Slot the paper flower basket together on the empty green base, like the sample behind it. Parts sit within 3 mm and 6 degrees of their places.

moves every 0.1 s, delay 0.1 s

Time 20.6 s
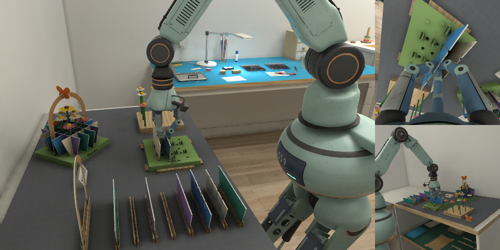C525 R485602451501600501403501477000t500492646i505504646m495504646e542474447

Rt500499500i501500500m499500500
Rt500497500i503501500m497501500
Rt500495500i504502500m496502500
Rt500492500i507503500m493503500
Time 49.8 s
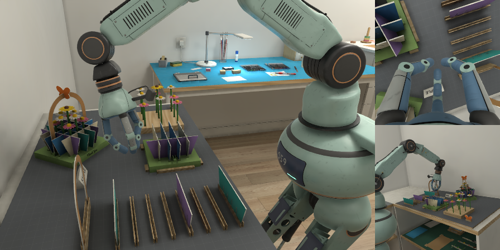C525 R465594414526595485442503418018t500483647i515508647m486509646e525493436

R494504483500518501500
R495505483500519501500
R495505483500519501500
R495504483500519501500
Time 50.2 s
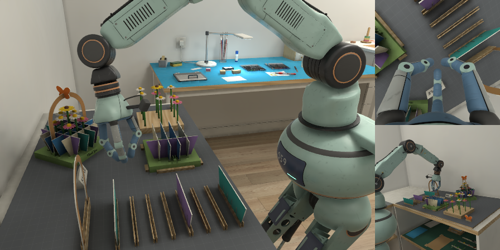C525 R462595407519596479421502438018t500483647i515508647m486509646e525493434

R495505483500519502500
R494506483500519502500
R495507484500517501500
R496509486500513501500
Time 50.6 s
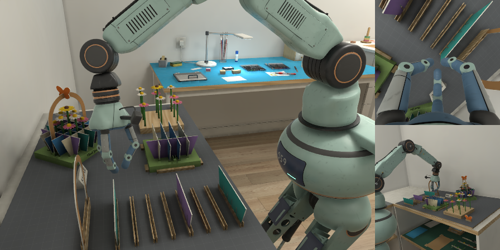C525 R459598399510596475407500463018t500483647i515508647m486509646e526493431

R497509489500508501500
R498506494500504500500
R499502498
hold
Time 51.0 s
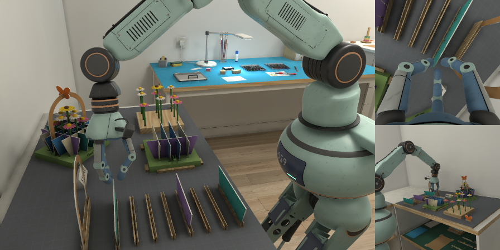C525 R458601394506597475403500477018t500483647i515508647m486509646e525495429

hold
hold
R500506500
R500511500
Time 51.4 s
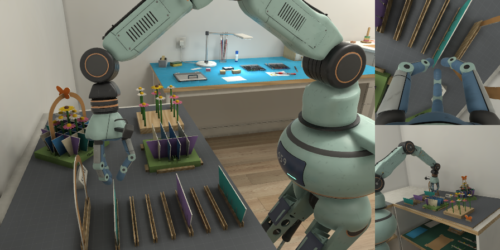C525 R458601394506596475403500477018t500483647i515508647m486509646e525495429

R500512500
R500510500
hold
R500502500
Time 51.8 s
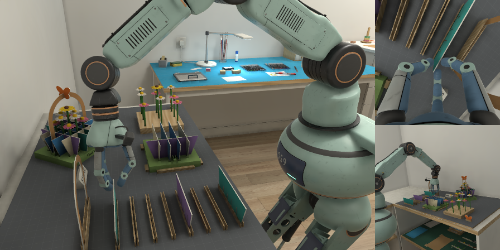C525 R458606394506596475403500477018t500483647i515508647m486509646e524497429

hold
hold
Rt500505500i495497500m504497500
hold
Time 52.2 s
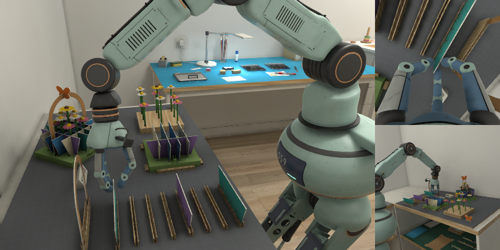C525 R458606394506596475403500477018t500483647i515508647m486509646e524498429

Rt500505500i495497500m504497500
Rt500505500i495497500m505498500
Rt500505500i495497500m505498500
Rt500500499i497498500m505497500
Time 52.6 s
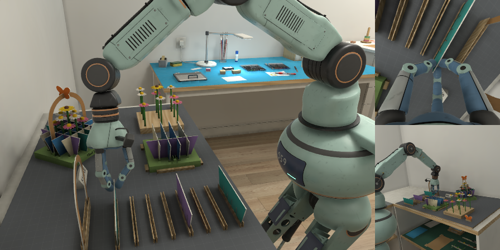C525 R458606394506596475403500477006t500489647i510505647m490506647e524498429

Rt500499499i500499499m505496499
Rt500507497i492495495m506496496
Rt500517492i481489487m516490488
Rt500524486i472484478m524485478
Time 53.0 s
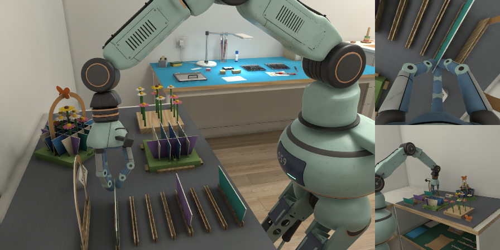C525 R458606394506596475403500477002t500489647i508504647m494504647e524498429

R500499501t500524485i472483476m526484476
R500491501500498500500m525484477
R501482502500496500500m525485478
R502479507500491500500
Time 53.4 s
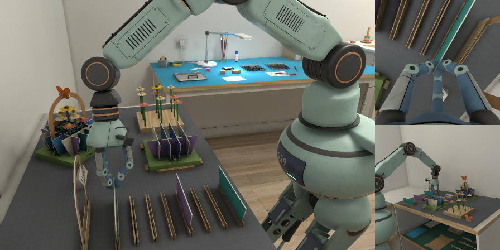C525 R458605395506596475403500476000t500492646i505504646m495504645e524497429

R503481512500485500500
R503484514500483500500
R503486516500482500500
R504489517501482500500
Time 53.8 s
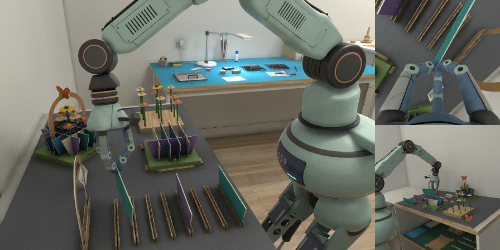C525 R459596399511596476410500457000t500492646i505504646m495504646e526493431

R504491518501482500500
R504491518500483500500
R505492519500483499500
R505492519500482499500
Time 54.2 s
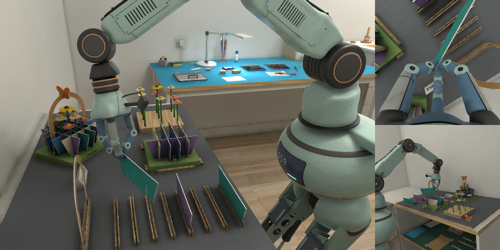C525 R461592407516597480424499435000t500492646i505504646m495504646e527491434

R504492519500482500500
R504493519501482500500
R505494519501482500500
R505494519500482500500
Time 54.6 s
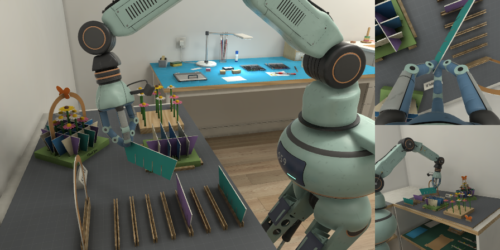C525 R464588415522597485445500416000t500492646i505504646m495504646e527490436

R506494520500482499500
R505495520501482500500
R505495519501483500500
R505495520500482500500
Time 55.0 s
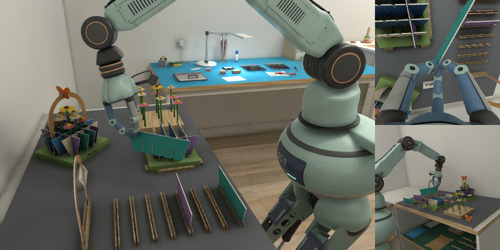C525 R466586424525597492470500405000t500492646i505504646m495504646e529488439

R505496520500482500500
R505497520501482500500
R505497520501482500500
R505498520500483499500
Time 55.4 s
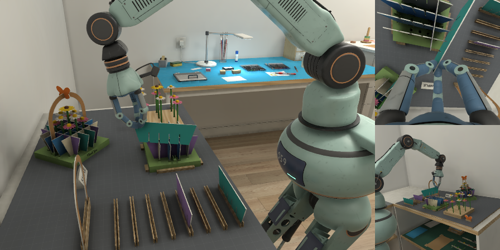C525 R469584433526597499497500400000t500492646i505504646m495504646e531485441

R506499520500483499500
R505502518501487500500
R504504514501493500500
R502503508500497500500
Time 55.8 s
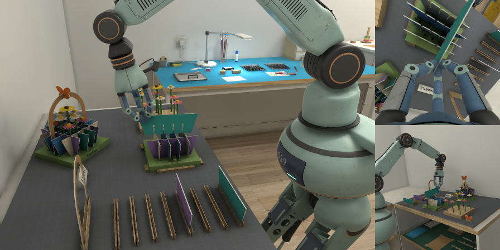C525 R471584442526597505521500402000t500492646i505504646m495504646e532483443

hold
hold
hold
hold
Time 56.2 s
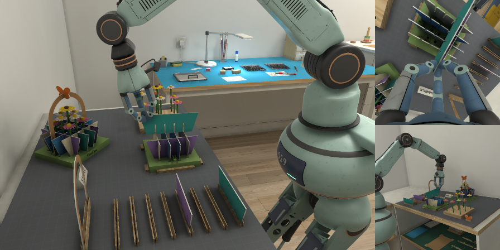C525 R472585444525597506523500403000t500492646i505504646m495504646e532483444

hold
hold
R500505500502500498500
R500511500504500497500
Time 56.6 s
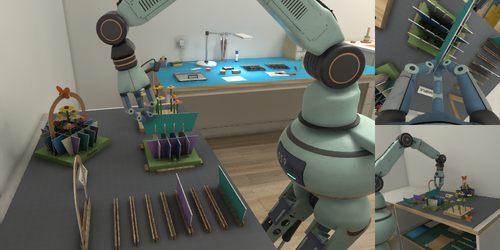C525 R472585444525597506523500403000t500492646i505504646m495504646e532483444

R500514499
R500513499501500499500
R500513500
R500513500
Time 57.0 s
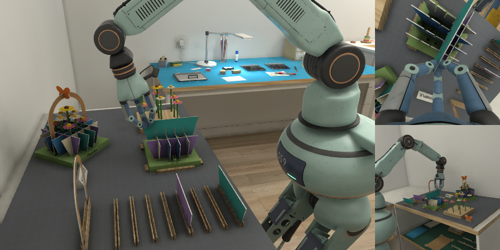C525 R472590444529595509523502403000t500492646i505504646m495504646e529487442

R500514500
R500514500
R500513500
R501513500
